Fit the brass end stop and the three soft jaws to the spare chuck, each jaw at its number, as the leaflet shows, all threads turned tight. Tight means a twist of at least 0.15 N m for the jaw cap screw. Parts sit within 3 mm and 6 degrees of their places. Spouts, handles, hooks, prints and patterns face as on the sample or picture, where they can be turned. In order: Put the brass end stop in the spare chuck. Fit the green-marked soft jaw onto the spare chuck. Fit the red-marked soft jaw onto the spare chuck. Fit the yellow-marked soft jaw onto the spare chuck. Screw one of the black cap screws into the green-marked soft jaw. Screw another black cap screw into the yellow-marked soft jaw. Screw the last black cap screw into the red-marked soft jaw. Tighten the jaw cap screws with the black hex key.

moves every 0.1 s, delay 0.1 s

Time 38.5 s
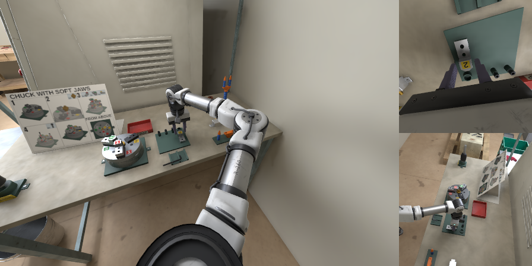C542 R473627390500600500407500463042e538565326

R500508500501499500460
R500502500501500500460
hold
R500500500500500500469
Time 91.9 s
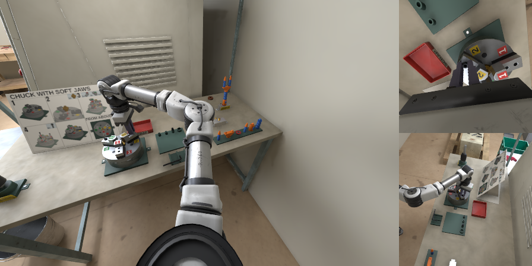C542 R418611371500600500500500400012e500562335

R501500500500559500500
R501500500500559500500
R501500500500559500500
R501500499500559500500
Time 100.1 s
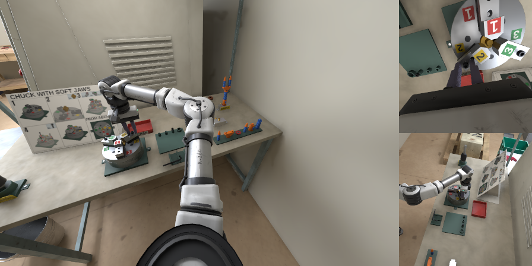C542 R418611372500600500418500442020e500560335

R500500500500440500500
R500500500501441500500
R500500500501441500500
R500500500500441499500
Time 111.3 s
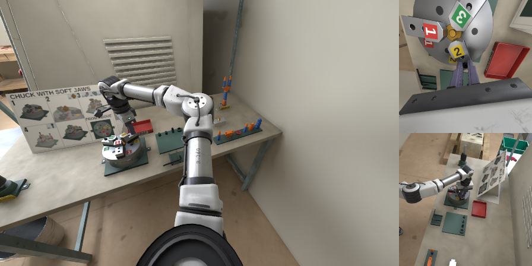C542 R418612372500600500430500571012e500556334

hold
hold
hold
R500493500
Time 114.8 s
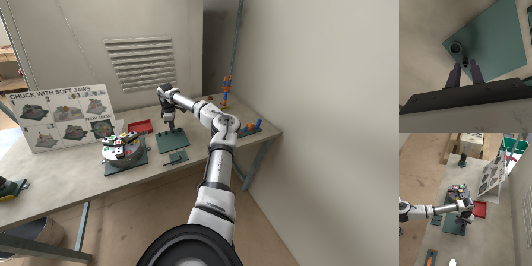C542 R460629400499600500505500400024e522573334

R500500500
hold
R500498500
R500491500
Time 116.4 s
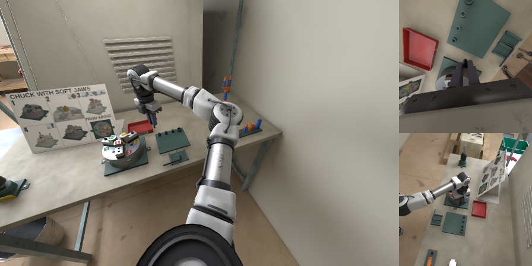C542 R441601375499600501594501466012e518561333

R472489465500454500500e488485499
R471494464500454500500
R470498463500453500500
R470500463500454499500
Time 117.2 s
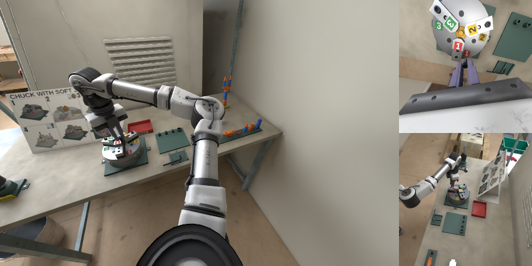C542 R418598346500600501560500580012e505559334

R495515494500492500500
R499510498
hold
hold
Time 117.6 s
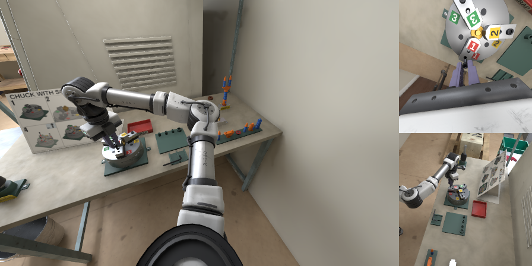C542 R415603342500600500545500589012e503562335

hold
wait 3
R499501501
hold
R499503501499500500500
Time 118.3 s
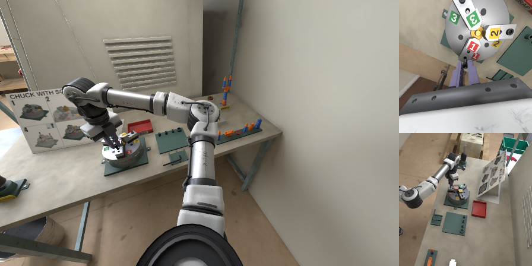C542 R414603342500600500545500589012e503562335

R499505500
R499506500
R500505500
R500505500
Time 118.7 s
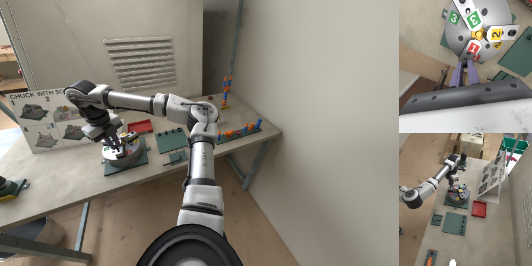C542 R414605342500600500545501589012e503564335

R500505500
R500506500
R500506500
R500506500
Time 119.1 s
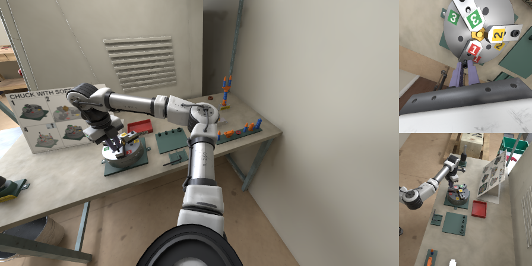C542 R414607342500600500545501589012e503564336

R500506500
R500506500
R500505500
R500505500
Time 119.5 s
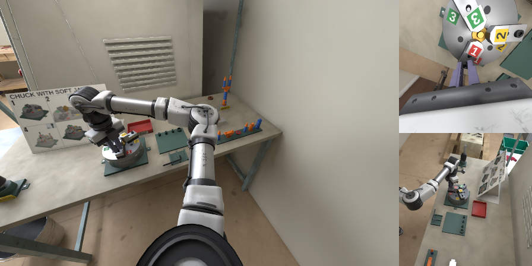C542 R414610342500600500545501589012e503566336

hold
hold
R500500500
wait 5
R500500500500512500500
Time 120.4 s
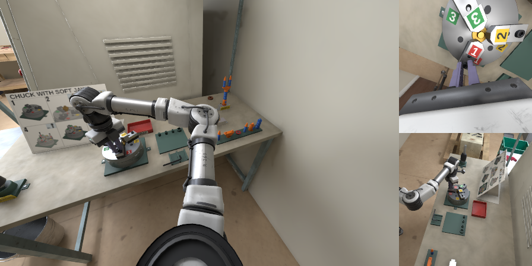C542 R414610342500600500545501589012e503566336

R500501500500527500500
R500501500500541500500
R500501500500552500500
R500501500499558500500
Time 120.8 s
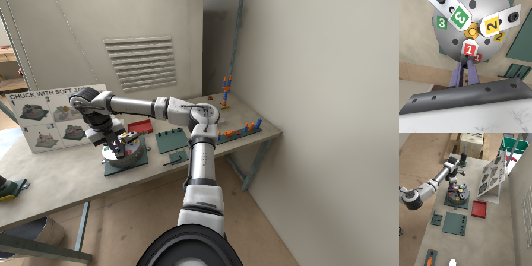C542 R414610342500600500574500567012e503564336

R500501500499559500500
R500501500499559500500
R500501500500559500500
R500501500500559500500
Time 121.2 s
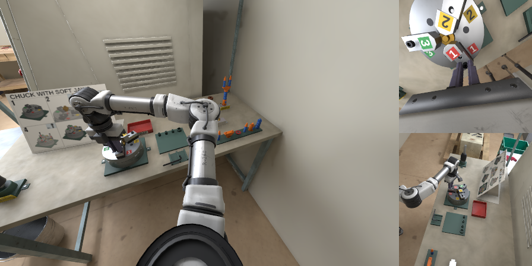C542 R414610342500600500599500486012e504560335

R500501500500559501500
R500501500500559501500
R500501500499559500500
R500501500499559500500
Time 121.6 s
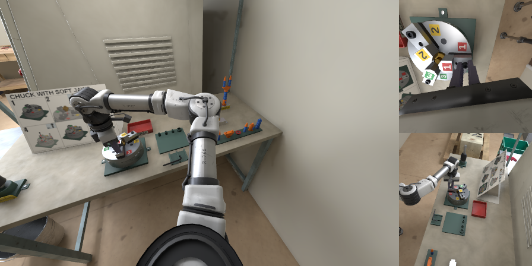C542 R414610342500600500552500414012e504555333

R500501500500559500500
R500501500500559500500e501498499
R500501500500559500500
R500501500500559501500e502500500
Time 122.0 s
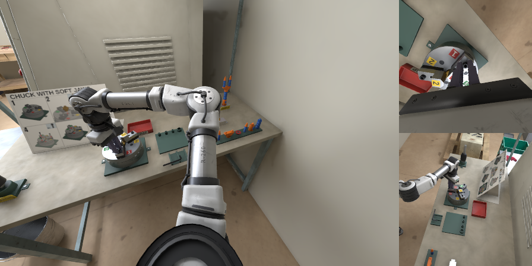C542 R414610342500600500466500406012e504551332

R500501500500559501500e501505502
R500500500499559500500
R500500500499559500500e500500500
R500500500500559500500e501503501
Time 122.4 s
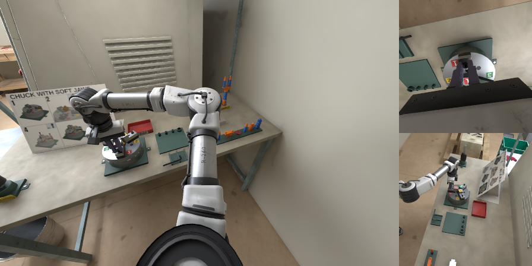C542 R414611342500600500406500467012e504550332

R500500500500559501500
R500500500500559501500e500503501
R500501500499557500510
R500501500499547500508
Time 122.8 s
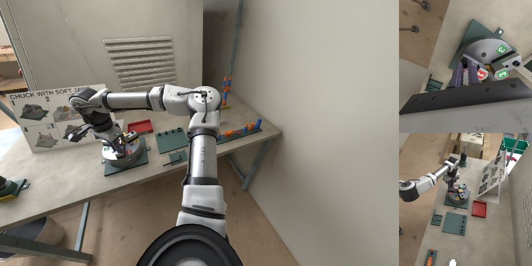C542 R414611342500600500421500561012e504551332

R500500500500532500500
R500500500500506500500
R500500500500480500500
R500500500500460500500
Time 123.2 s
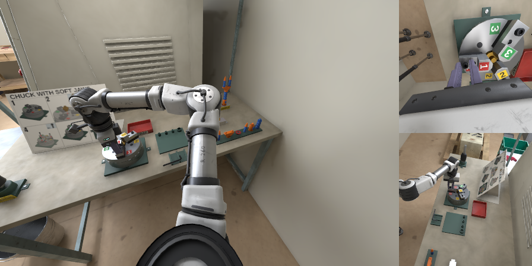C542 R414611342500600500446500584020e504549331

R500500500500447500500e501518506
R500500501501442500500
R500501501501441500500
R500501500501440500500
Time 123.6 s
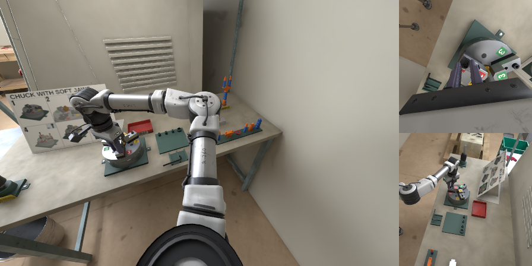C542 R414611342500600500401500517020e504556334

R500500500501440500500
R500500500500441499500
R500500500500441499500
R500500500501441500500
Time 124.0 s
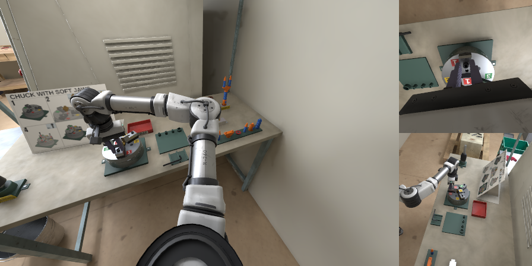C542 R414611342500600500425500433020e504561335

R500500500501441500500
R500500500500441500500e499511502
R500501500500441500500
R500501500501441500500
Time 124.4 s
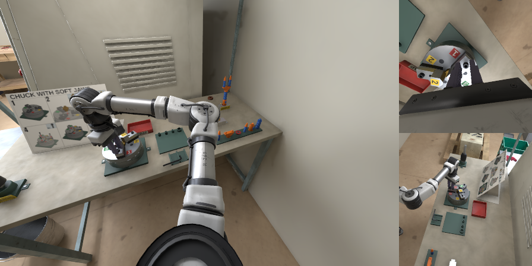C542 R414611343500600500493500400020e503564335

R500500500501440499500
R500500500501440499500
R499500500500441500500
R500500500500441500500e502495499
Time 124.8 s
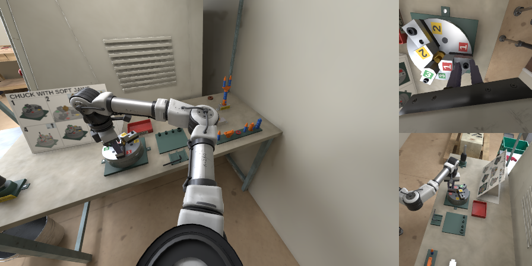C542 R414611343500600500574500432020e503567336

R500500500500441500500
R500500499501441499500
R500500500501441500500
R500500500500440500500
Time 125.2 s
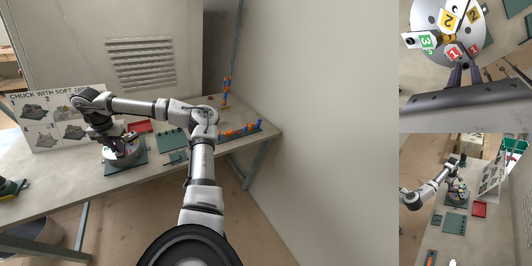C542 R414611342500600500599500514020e503567336

R500500500500442499480
R500500500501453499500
R500500500501469500500
R500500500500494500500e502493499
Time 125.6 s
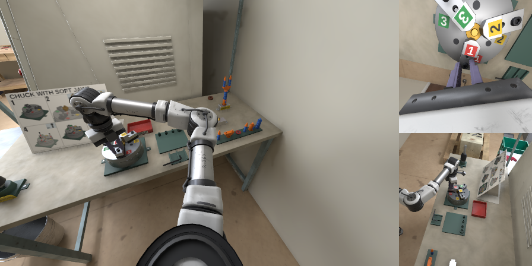C542 R414611342500600500553500585020e503570336

R500500500500519500500e502484498
R500500501500540500500
R500500501499554500500
R500500501499559501500
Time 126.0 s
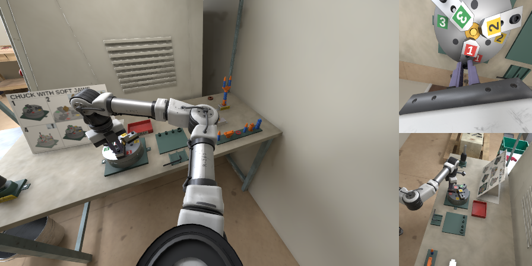C542 R414611342500600500579500561012e503565336

R500500501500559501500
R500500501500559500500
R500500501500559500500e501484496
R500500500500559500500
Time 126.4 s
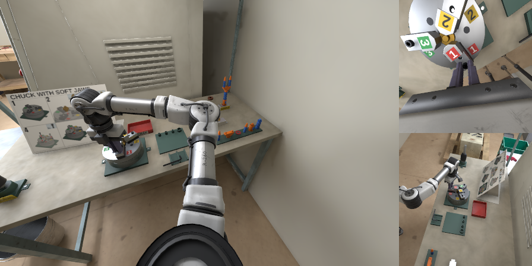C542 R414611342500600500597500477012e504560334

R500500501500560500500e501493498
R500500501500560501500
R500500501500559501500
R500500501500559500500
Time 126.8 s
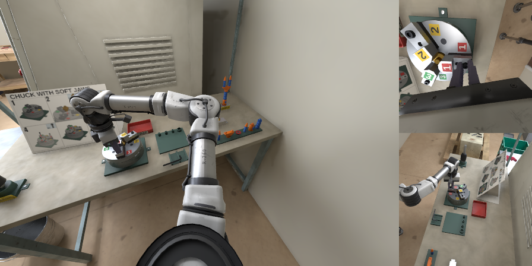C542 R414611342500600500552500415012e504557334

R500500501500559500500
R500500501500559500500
R500500501500560501500e500491497
R500500501500560501500e500497499
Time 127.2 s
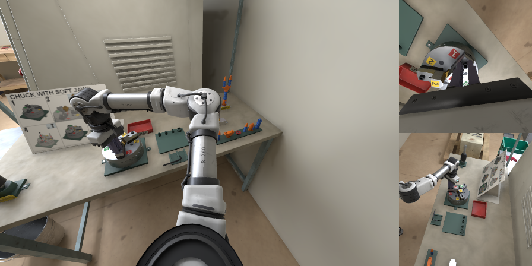C542 R414611342500600500467500405012e504551332

R500500501500559501500e500505502
R500500501500559500500e500503501
R500500501499559500500e499500500
R500500501499559501500e500503501
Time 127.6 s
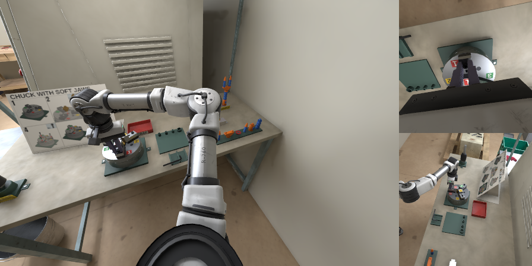C542 R414611342500600500406500466012e504551332

R500500501500560501500
R500500501500560500500e500497499
R500500501500557500510e499503501
R500500501500547500508
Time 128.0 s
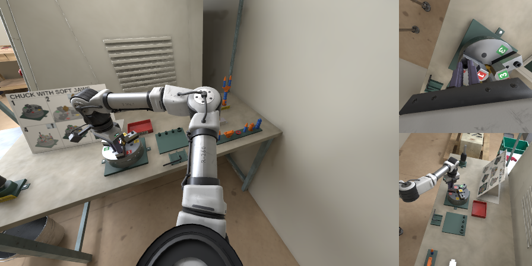C542 R414611342500600500421500561012e504551332

R500500501500534500500
R500500501500518500500
hold
hold
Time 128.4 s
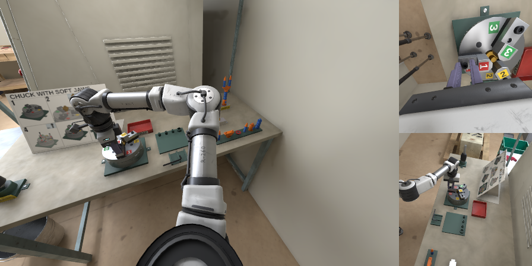C542 R414611343500600500453500588020e504550331

R500500500500500500500
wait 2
R500500500500487500500
R500500499500473500500
R500500500500459500500
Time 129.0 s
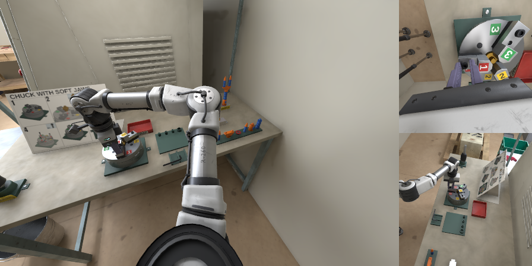C542 R414611343500600500441500581020e504550332

R500500500501447500500e500515505
R500500500501442500500
R500500500501441500500
R500500500501441499500
